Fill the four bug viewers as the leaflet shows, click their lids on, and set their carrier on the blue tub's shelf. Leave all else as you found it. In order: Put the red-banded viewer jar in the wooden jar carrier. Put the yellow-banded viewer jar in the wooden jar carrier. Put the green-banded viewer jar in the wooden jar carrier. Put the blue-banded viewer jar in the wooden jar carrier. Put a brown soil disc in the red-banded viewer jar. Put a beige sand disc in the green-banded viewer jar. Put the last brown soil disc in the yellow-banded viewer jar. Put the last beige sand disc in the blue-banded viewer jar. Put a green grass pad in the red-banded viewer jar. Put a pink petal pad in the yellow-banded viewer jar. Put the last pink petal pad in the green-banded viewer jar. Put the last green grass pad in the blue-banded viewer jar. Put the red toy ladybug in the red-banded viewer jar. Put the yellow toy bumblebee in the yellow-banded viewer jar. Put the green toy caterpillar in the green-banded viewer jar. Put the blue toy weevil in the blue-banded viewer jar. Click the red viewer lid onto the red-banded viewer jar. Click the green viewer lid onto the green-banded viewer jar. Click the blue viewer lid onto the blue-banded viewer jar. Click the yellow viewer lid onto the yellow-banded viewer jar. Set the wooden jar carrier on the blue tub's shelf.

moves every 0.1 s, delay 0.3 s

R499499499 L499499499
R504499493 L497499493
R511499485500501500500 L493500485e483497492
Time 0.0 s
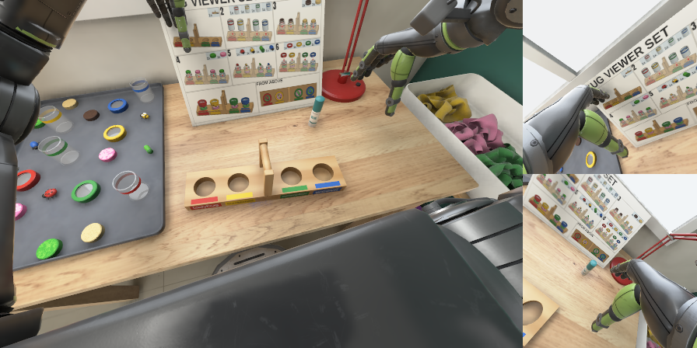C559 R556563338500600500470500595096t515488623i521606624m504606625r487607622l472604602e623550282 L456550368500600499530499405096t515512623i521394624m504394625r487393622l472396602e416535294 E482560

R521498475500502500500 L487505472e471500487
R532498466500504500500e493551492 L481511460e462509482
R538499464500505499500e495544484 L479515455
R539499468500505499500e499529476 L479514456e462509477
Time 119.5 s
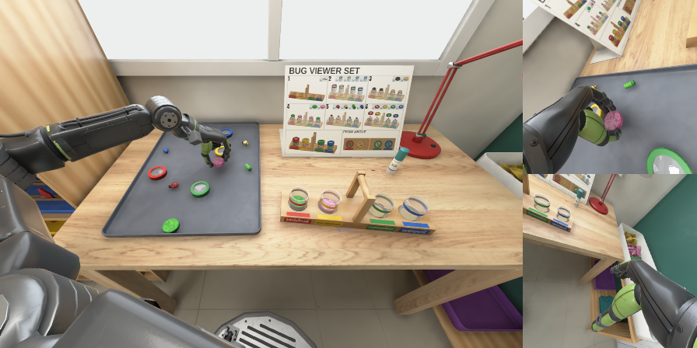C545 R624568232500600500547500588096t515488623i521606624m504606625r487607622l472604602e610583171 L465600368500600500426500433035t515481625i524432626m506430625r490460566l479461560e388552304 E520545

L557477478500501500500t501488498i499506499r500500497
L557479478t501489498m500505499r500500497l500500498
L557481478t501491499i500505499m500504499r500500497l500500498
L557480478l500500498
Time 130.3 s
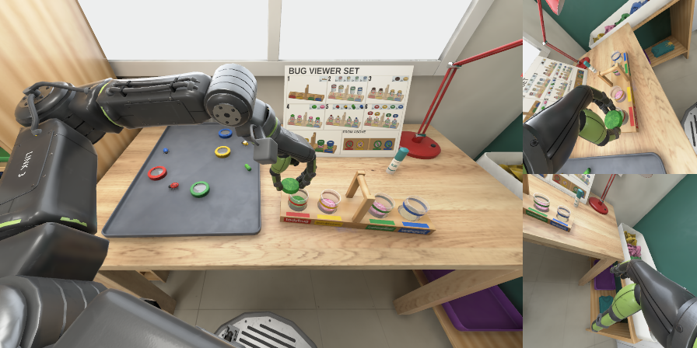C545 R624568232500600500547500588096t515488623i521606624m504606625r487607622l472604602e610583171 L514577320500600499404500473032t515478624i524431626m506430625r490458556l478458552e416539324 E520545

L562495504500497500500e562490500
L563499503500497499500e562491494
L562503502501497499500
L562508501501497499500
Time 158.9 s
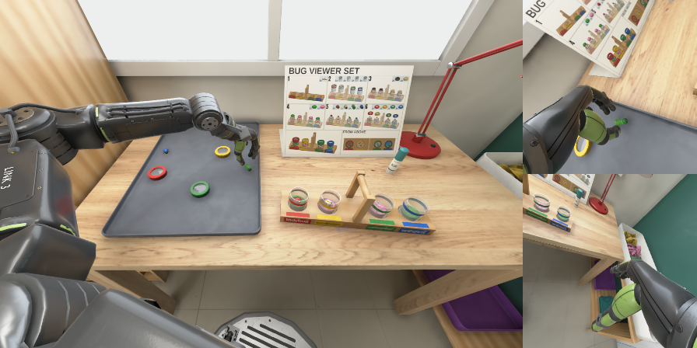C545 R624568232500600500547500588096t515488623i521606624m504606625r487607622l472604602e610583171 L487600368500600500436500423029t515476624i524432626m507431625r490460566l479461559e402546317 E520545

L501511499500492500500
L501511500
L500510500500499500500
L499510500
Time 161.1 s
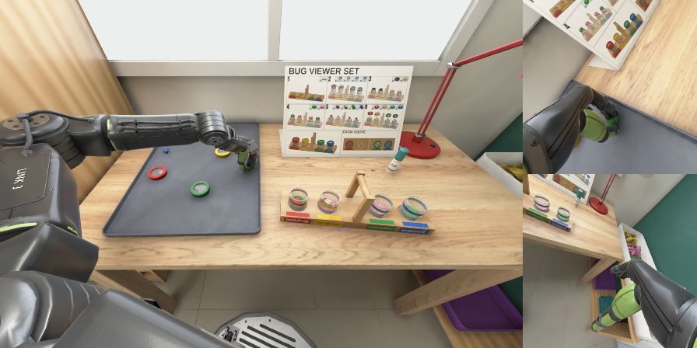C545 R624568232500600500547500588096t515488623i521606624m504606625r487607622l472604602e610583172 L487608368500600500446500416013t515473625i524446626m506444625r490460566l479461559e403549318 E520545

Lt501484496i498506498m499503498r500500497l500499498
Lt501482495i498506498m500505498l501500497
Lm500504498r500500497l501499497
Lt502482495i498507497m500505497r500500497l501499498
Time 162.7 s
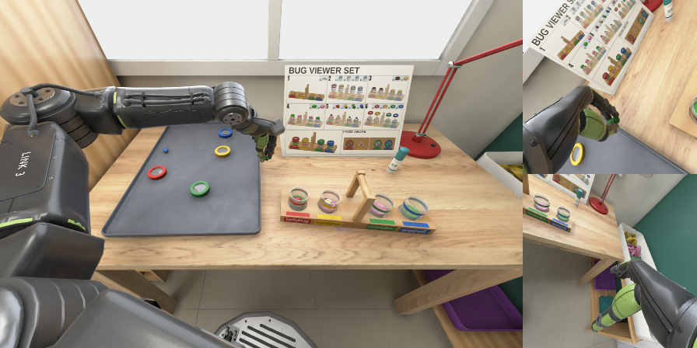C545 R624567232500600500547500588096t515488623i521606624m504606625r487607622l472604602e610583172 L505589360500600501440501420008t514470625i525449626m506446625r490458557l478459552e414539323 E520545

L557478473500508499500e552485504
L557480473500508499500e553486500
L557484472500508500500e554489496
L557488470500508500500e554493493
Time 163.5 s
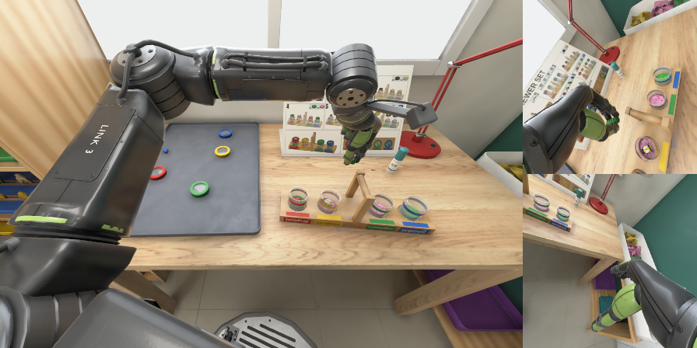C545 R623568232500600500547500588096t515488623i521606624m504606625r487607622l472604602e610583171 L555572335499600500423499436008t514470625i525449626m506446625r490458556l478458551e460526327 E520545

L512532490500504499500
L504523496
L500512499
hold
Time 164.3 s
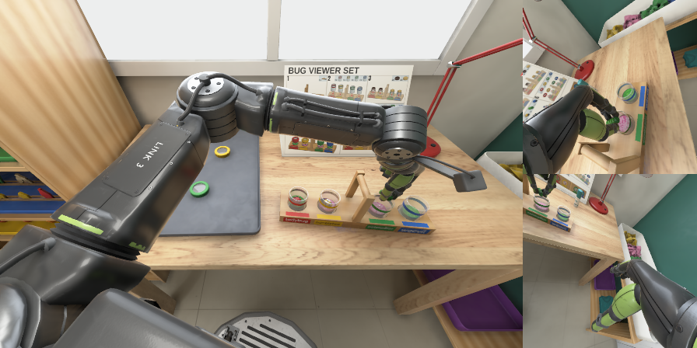C545 R623568232500600500547500588096t515488623i521606624m504606625r487607622l472604602e610583172 L575589322500600500414500448008t514470625i525449626m506446625r490458556l478458551e477536325 E520545

hold
L498499501
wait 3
L502503501
L504506501t502484496i497509497
L503508501e505501498
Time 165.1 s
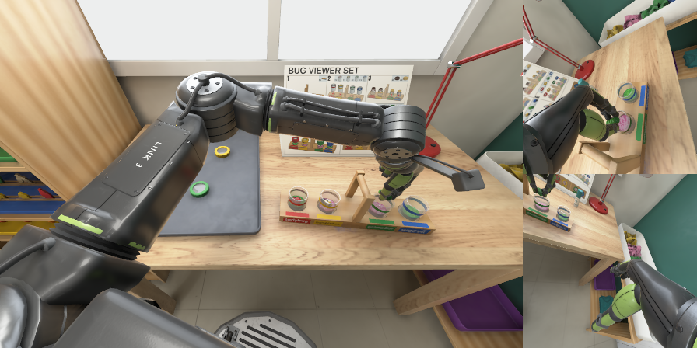C545 R623568232500600500547500588096t515488623i521606624m504606625r487607622l472604602e610583172 L574588322500600500415500448008t514470625i525449626m506446625r490458556l478458551e477536325 E520545

L500507501
hold
hold
hold
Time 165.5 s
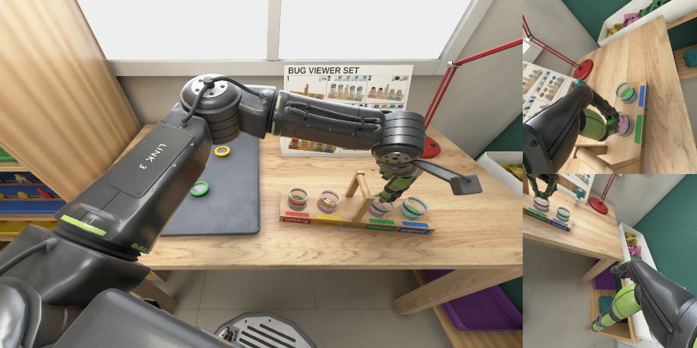C545 R623568232500600500547500588096t515488623i521606624m504606625r487607622l472604602e610583172 L576591323500600500415500448007t514470625i525450626m506446625r490458556l478458551e478536325 E520545

L500499500500501500500t501491498i498504499m500503499
Lt501500500i500499500m500501500
Lt500502500i500498501m500498500
L499498501t500504500i501495501m500496500
L499490502500499500500t501507499i501486500m500488500r500501502l500501501
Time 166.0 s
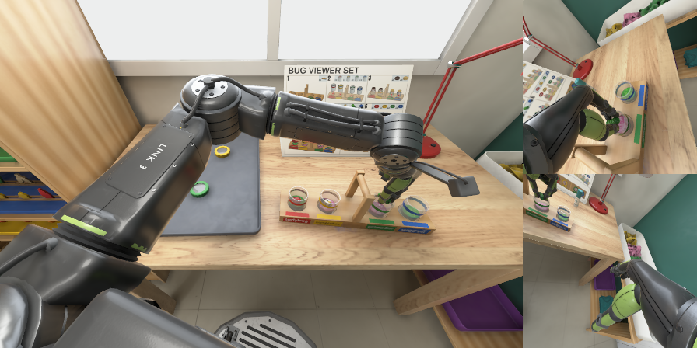C545 R623568232500600500547500588096t515488623i521606624m504606625r487607622l472604602e610583172 L576592323500600500414500449008t514471625i525450626m506446625r490458556l478458551e478537325 E520545

L499480507t501513499i500477500m500482500r500503503l501502505
L500474523500497500500t501506499i500481499r500501506l500501503
L497475541500495500500t500501499i499489499r500501504l501502505
L489481553500494500500l500501504
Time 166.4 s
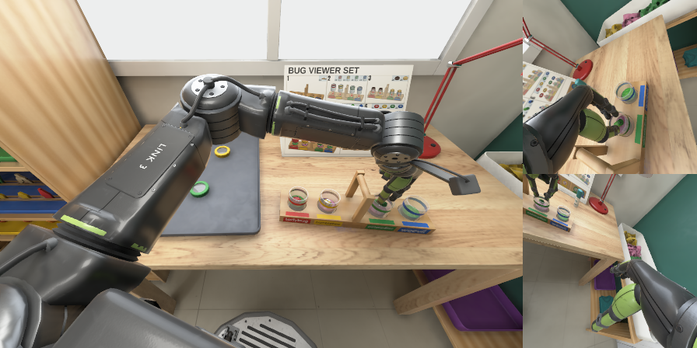C545 R623568232500600500547500588096t515488623i521606624m504606625r487607622l472604602e610583172 L576591323500600500414500449015t514475626i525447626m506443625r490458556l478458551e478536325 E520545

L478489558500493500500t500498500r500500502e486501506
L465496554500494500500i499500500r500500502l500500502e474500509
L455501546501495500500r500500502
L447504539501495500500r500500502l501500501
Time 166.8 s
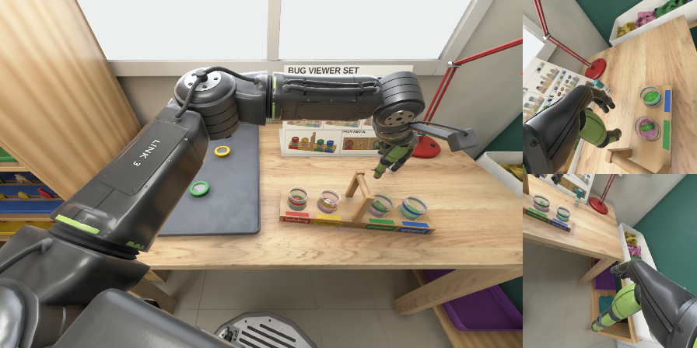C545 R623568232500600500547500588096t515488623i521606624m504606625r487607622l472604602e610583172 L574581339500600500418500443040t515481624i524426625m506426625r490460562l479461557e476534325 E520545

L443506533500496500500r500500502
L441507528500496500500e450506506
L439508526500496500500e450504502
L439507523500497500500e450505498
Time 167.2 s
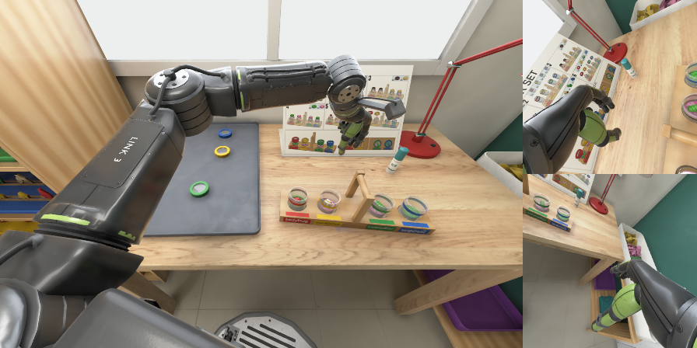C545 R623568232500600500547500588096t515488623i521606624m504606625r487607622l472604602e610583171 L559580357500600500422500437039t515480624i523426625m506426625r490460564l478461559e461536329 E520545

L438507521500497500500e451506495
L437507519500497500500
L437507517500497500500
L436506516
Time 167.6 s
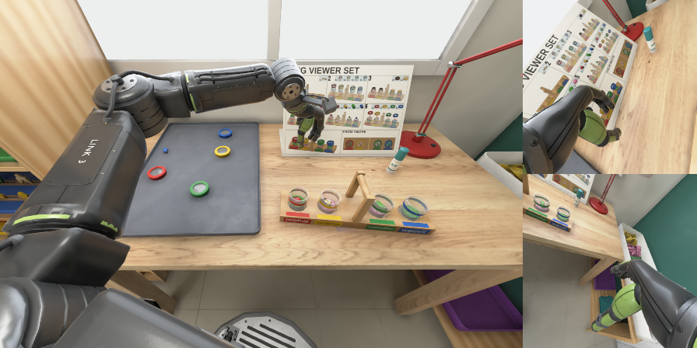C545 R623568232500600500547500588096t515488623i521606624m504606625r487607622l472604602e610583171 L530584371500600501427501432039t515480624i523426625m506426625r490460566l479461559e439538330 E520545

L436506515499498501500e457507482
L435506514499497500500e461506481
L435506513500497500500e463507479
L435507512500497501500e466507478
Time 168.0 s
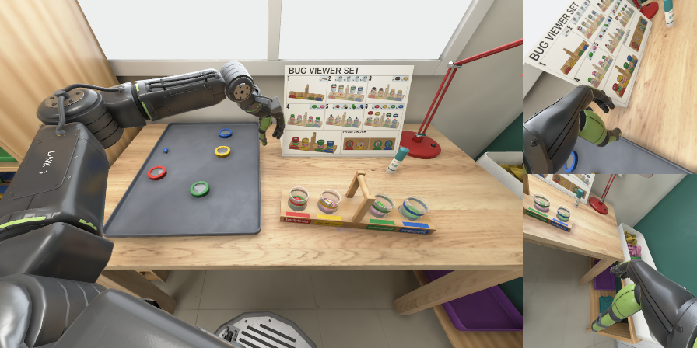C545 R624568231500600500547500588096t515488623i521606624m504606625r487607622l472604602e610583171 L502587378500600501429501429039t515480624i523426625m506426625r490460566l479461559e418543325 E520545

L435507511500497501500
L435508511500498500500
L435509510500498500500
L436508509500497500500
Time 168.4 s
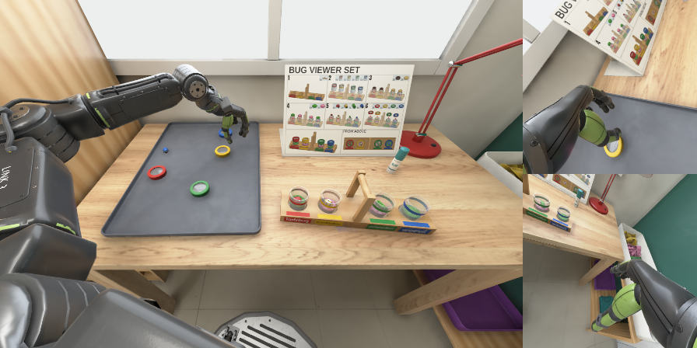C545 R624567231500600500547500588096t515488623i521606624m504606625r487607622l472604602e611583171 L478589383500600501432501427039t515480624i523426625m506426625r490460566l479461559e401546316 E520545

L435509508
L436510508499498501500
L437510508500497501500
L443509507500497500500e494501491
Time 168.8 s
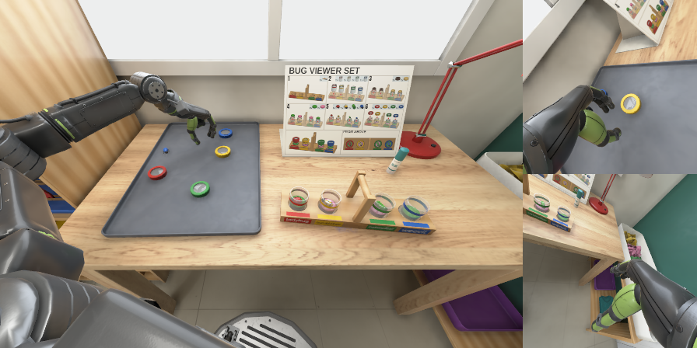C545 R624567232500600500547500588096t515488623i521606624m504606625r487607622l472604602e611583171 L446594388500600501435501424039t515480624i523426625m506426625r490460566l479461559e390550306 E520545

L451507505e497500495
L466505504500499501500e499500498
L479504502
L491501502
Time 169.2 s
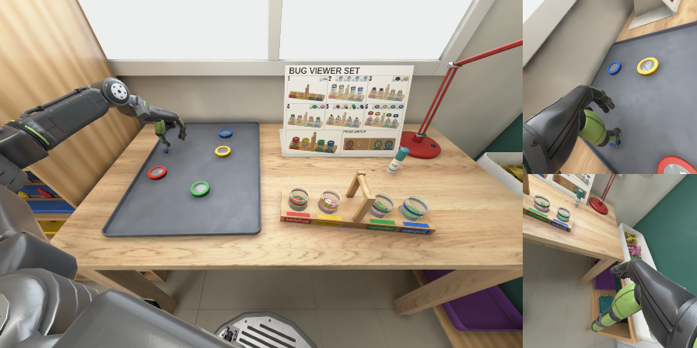C545 R624568232500600500547500588096t515488623i521606624m504606625r487607622l472604602e611583171 L419598391500600500438501422039t515480624i523426625m506426625r490460566l479461559e386552301 E520545

L498500501
hold
hold
hold
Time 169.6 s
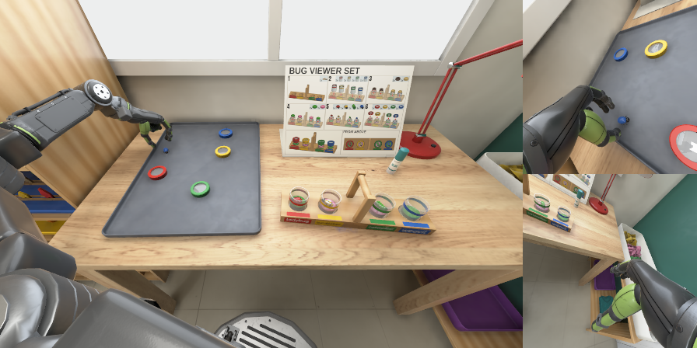C545 R624567232500600500547500588096t515488623i521606624m504606625r487607622l472604602e611583171 L408600392500600501439500421039t515480624i523426625m506426625r490460566l479461559e385552301 E520545

hold
L501500500
L502500500
hold
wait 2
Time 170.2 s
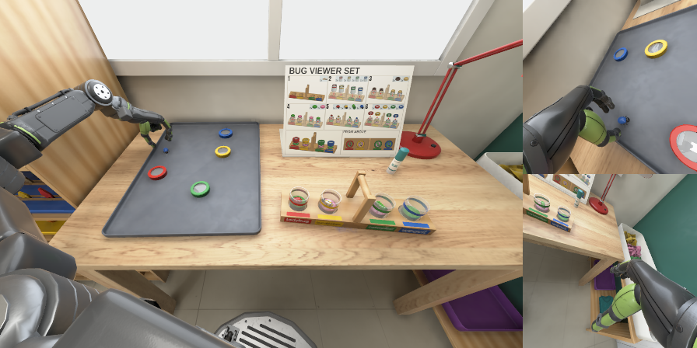C545 R624567232500600500547500588096t515488623i521606624m504606625r487607622l472604602e611583171 L408600392500600501439500421039t515480624i523426625m506426625r490460566l479461559e385552301 E520545

L502505499500503499500
L503511498500505499500
L503514499500505500500
L502514500500504500500
L502513500
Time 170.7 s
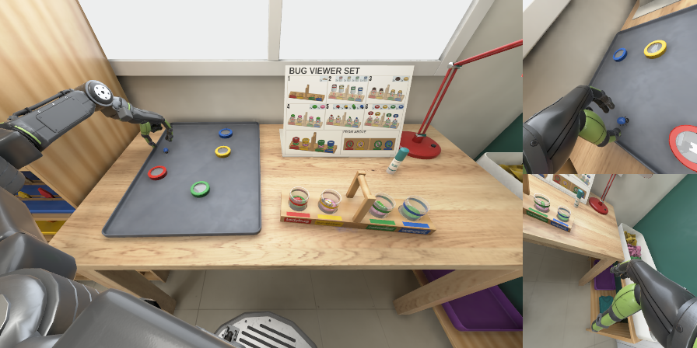C545 R624567232500600500547500588096t515488623i521606624m504606625r487607622l472604602e611583171 L409601392500600501437501422039t515480624i523426625m506426625r490460566l479461559e385553301 E520545

L501512500
L501507500
L500504500
hold
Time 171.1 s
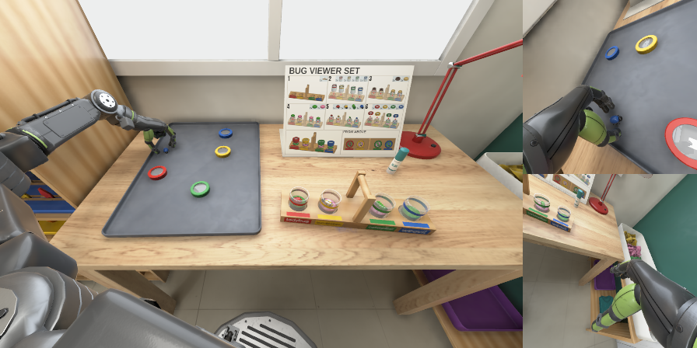C545 R624567232500600500547500588096t515488623i521606624m504606625r487607622l472604602e611583171 L409607392501600501433501426039t515480624i523426625m506426625r490460566l479461559e386554301 E520545

Lt501500500
Lt501495500i500504500m500505500
L500503500
L500502501i500504500m500505500
L501502501t500495500i500504500m500505500
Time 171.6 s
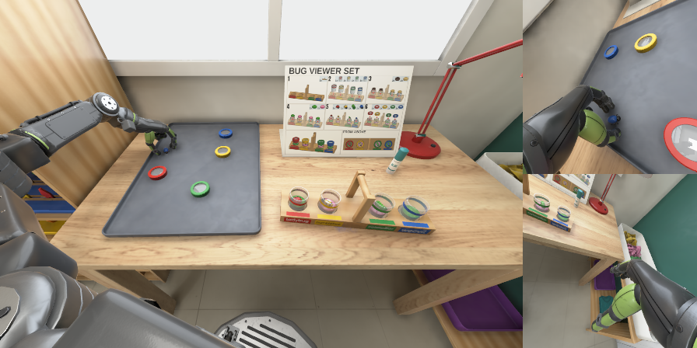C545 R624568232500600500547500588096t515488623i521606624m504606625r487607622l472604602e610583172 L409608392501600501433501426039t515480624i523426625m506426625r490460566l479461559e386555302 E520545

Lt500495500i500504500m500505500
Lt500494500i500504500m500505500
Lt500493500i500504500m500505500
L501502501t500492499i500504500m500505500
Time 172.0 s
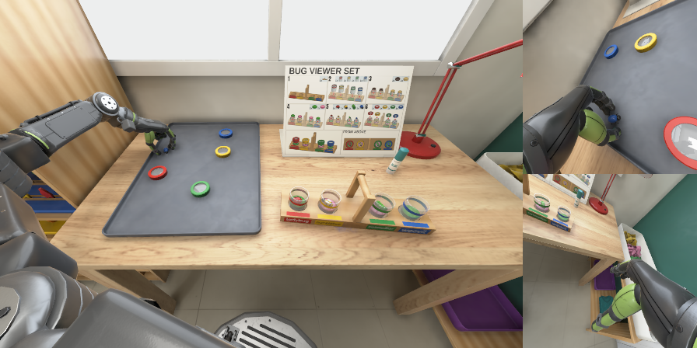C545 R624568232500600500547500588096t515488623i521606624m504606625r487607622l472604602e611583172 L409608392501600500433501426032t515479625i523431625m506432625r490460566l479461559e386555302 E520545

Lt500491499i500504500m500505500
Lt500490499i500505500m500505500
Li500505500m500505500
L501502501500501500500t500491499i500505500m500505500
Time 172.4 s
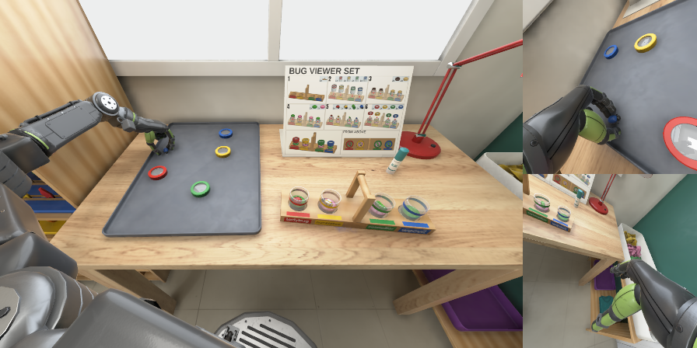C545 R624568232500600500547500588096t515488623i521606624m504606625r487607622l472604602e611583172 L409608392500600500433501426025t515478625i523436625m506439625r490460566l479461559e386554302 E520545

Lt500492499i500505500m500505500
Lt500496499i500505500m500501499
Lm500500499
Lt501491498i500502499m500503498
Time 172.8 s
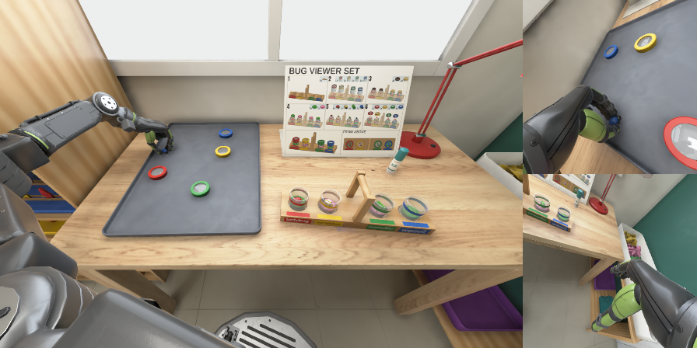C545 R624568232500600500547500588096t515488623i521606624m504606625r487607622l472604602e611583172 L409608392500600500433501426014t515473625i523442625m506445626r490460566l479461559e386554302 E520545

Lt501486497i499503498m500506498r500499498l500500498
Lt502483496i499504498m500507498r500500497
Lr500500497l501500497
Li499505498r500500497
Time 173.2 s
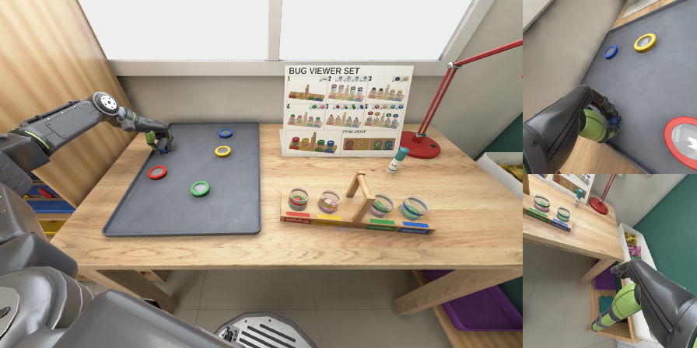C545 R624568232500600500547500588096t515488623i521606624m504606625r487607622l472604602e611583172 L409608392501600500433501426012t515473625i524445626m506446625r490460566l479461559e386555302 E520545

L502501501m499506497r500500497l501499498
L505493500r500500497l500500498
L510483499
L525475497500502500500r500499497l500500498
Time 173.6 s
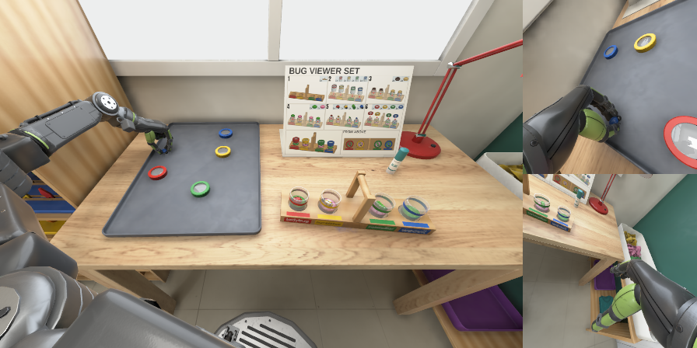C545 R624568232500600500547500588096t515488623i521606624m504606625r487607622l472604602e611583172 L409608392501600500433501426011t515471625i524445625m507447626r490460562l479461556e386555302 E520545

L543473493500503500500
L557477491500504500500l500499498e504492503
L564482490500505499500r499499498l500499498e507492508
L567487490500505499500e511493513
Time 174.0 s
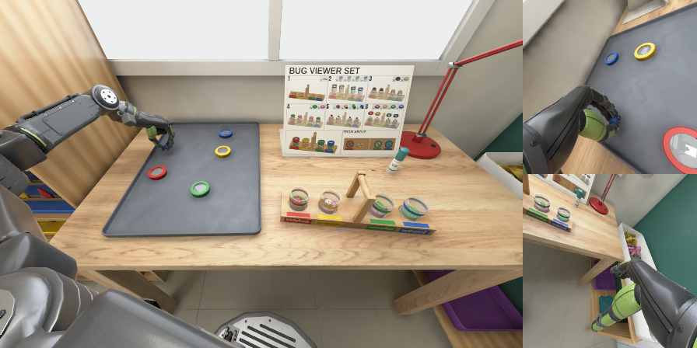C545 R624567232500600500547500588096t515488623i521606624m504606625r487607622l472604602e611583171 L415602391501600500432501427010t515471625i524444625m507446626r490460559l479460554e386553301 E520545

L567490489500505500500
L568490489500505500500r500498499l500499499
L567491489499505499500
L566491488500505499500
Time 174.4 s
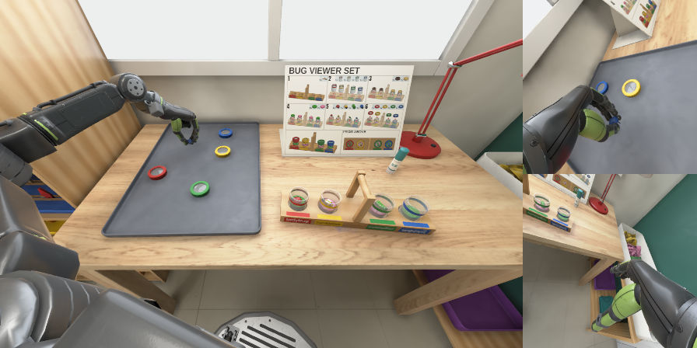C545 R624567232500600500547500588096t515488623i521606624m504606625r487607622l472604602e611583171 L441594386501600501427501432010t515471625i524444625m507446626r490458557l478459552e388550304 E520545

L566492487500505500500e529491523
L566492487500504500500e533488523
L566492487500504500500e538488523
L566492486500505500500
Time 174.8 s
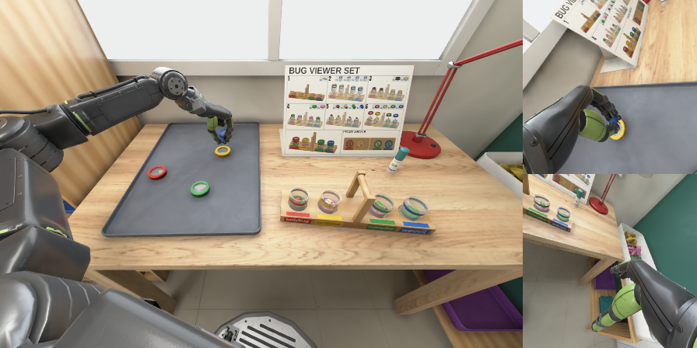C545 R624567232500600500547500588096t515488623i521606624m504606625r487607622l472604602e611583171 L471590381501600500422501438010t515471625i524444625m507446626r490457556l478458551e398548314 E520545

L565491485500505499500
L565492483500504499500
L565493482500504500500e550489514
L565492481500504500500e552488510
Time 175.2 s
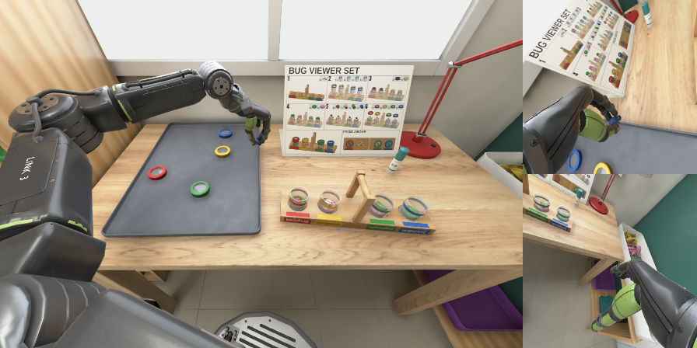C545 R624568232500600500547500588096t515488623i521606624m504606625r487607622l472604602e610583171 L500586375500600500418500443010t515471625i524444625m507446626r490457556l478458551e414543324 E520545

L563492479501504500500e551491506
L561494476501504500500e553494503
L561493472500504499500e553493499
L559494469500504499500e552493495
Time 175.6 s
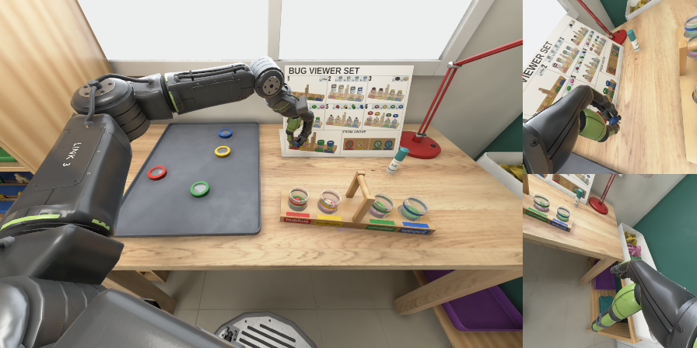C545 R623568232500600500547500588096t515488623i521606624m504606625r487607622l472604602e610583171 L529583367500600500414500448010t515471625i524444625m507446626r490457556l478458551e436539330 E520545

L557496466500504499500e551494491
L554497461500503499500
L552498458501503500500
L550500455501503500500
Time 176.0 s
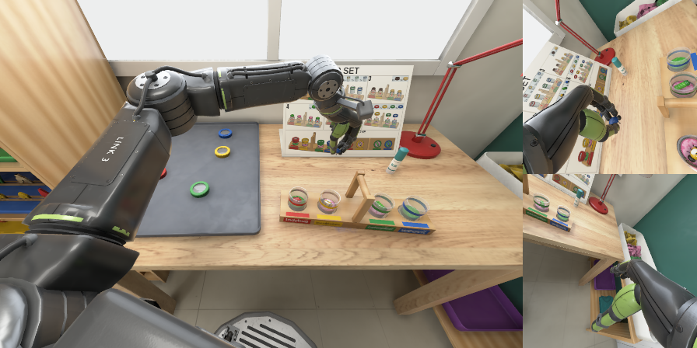C545 R623568232500600500547500588096t515488623i521606624m504606625r487607622l472604602e610583171 L556581355500600500411500454010t515471625i524444625m507446626r490457556l478458551e459536330 E520545

L547503453500503499500e545499479
L540508456500503499500e539501479
L533513462e534509481
L521516475500501499500e524515488
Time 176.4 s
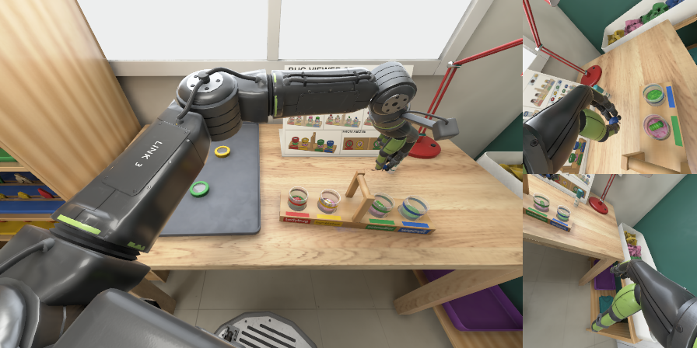C545 R623568232500600500547500588096t515488623i521606624m504606625r487607622l472604602e610583171 L579580337499600500409499458010t515471625i524444625m507446626r490457556l478458551e480535323 E520545

L510515488e512514495
L502508497e505509499
L500502499
hold
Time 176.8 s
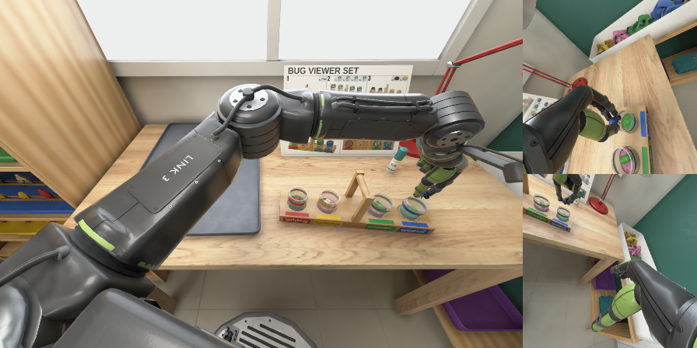C545 R623568232500600500547500588096t515488623i521606624m504606625r487607622l472604602e610583172 L594586321500600500408500461010t515471625i524444625m507446626r490457556l478458551e494538316 E520545

L499499500
hold
hold
hold
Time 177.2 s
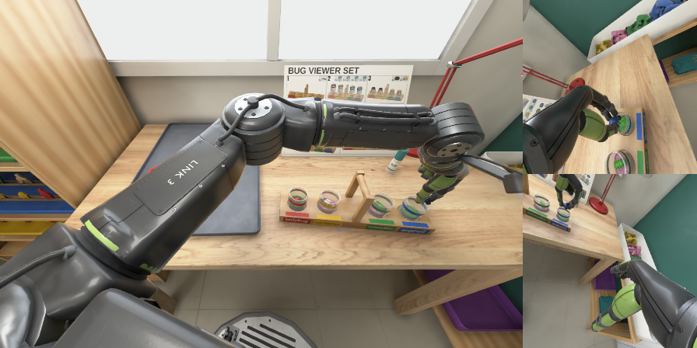C545 R623568232500600500547500588096t515488623i521606624m504606625r487607622l472604602e610583172 L595588320500600500408500461010t515471625i524444625m507446626r490457556l478458551e495540316 E520545

hold
L498499501
L497499501
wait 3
L501503500
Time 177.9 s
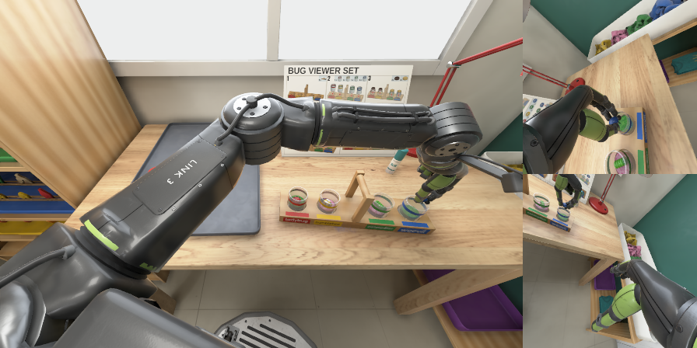C545 R623568232500600500547500588096t515488623i521606624m504606625r487607622l472604602e610583172 L594588320500600500408500461010t515471625i524444625m507446626r490457556l478458551e494540316 E520545

L503507501
L502509501
L500507501
L499503501
hold
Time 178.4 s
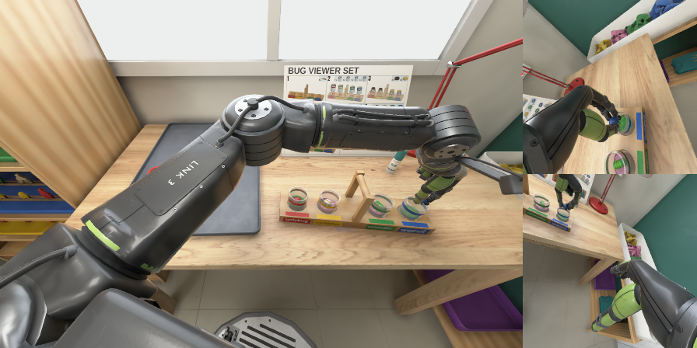C545 R623568232500600500547500588096t515488623i521606624m504606625r487607622l472604602e610583172 L595590320500600500408500461010t515471625i524444625m507446626r490457556l478458551e495541316 E520545

hold
L499500500
Lt500489497i499504498m499505497
Lt500496499i500501499m500502499
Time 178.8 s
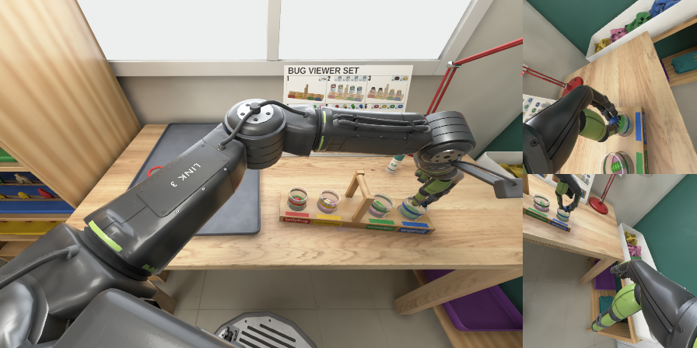C545 R623568232500600500547500588096t515488623i521606624m504606625r487607622l472604602e610583172 L595592320500600500408500461010t515471625i524444625m507446626r490457556l478458551e496543316 E520545

Lt500501500i500499500m500499500
Lt500503500i500497500m500497500
L498497501t500505500i500495500m500495500
L495489501500499500500t500515499i500483500m500478499r500502504l500502504
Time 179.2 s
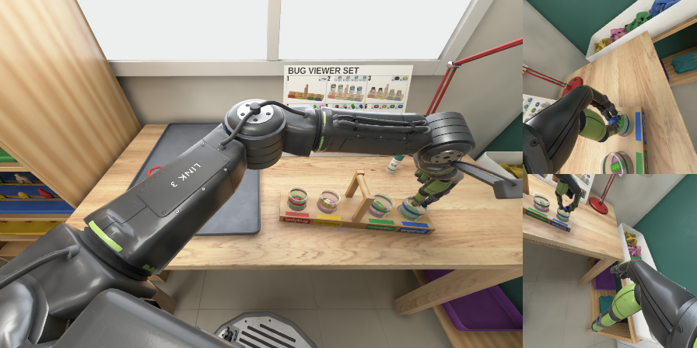C545 R623568232500600500547500588096t515488623i521606624m504606625r487607622l472604602e610583172 L595592320500600500408500461012t515471625i524443625m506446626r490457556l478458551e495543316 E520545

L490479502500498500500t500523499i500474500m500472499l500501503
L475470506500494500500i500476500m500478500r500502507l501502506
L459466509500489500500t500509500m500486500r500500504l501500503e467471514
L447468513500486500500r500500504l500500503e458469515
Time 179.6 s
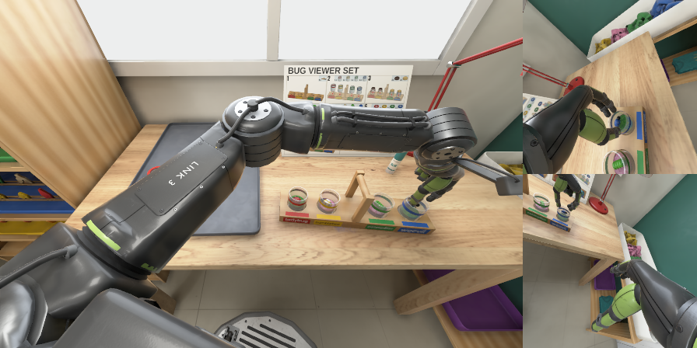C545 R623568232500600500547500588096t515488623i521606624m504606625r487607622l472604602e610583172 L594589321500600500408500460035t515482625i524431625m507431626r490458558l478459553e495542316 E520545

L440473514499485501500l500500502e452475514
L436479515499485501500r500500502e448480512
L435485515499484501500e447484509
L434492515499484501500r500501501l501500501e446489507
